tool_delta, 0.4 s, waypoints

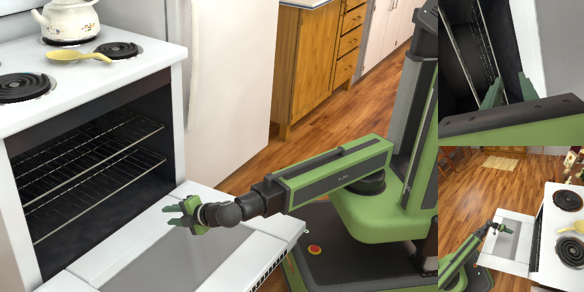R -146 934 1103, -71 47 53, 37 88 -28, 34. Camera 1451, 1 52 85, 100 -1 0

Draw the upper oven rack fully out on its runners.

R501359600537500500500
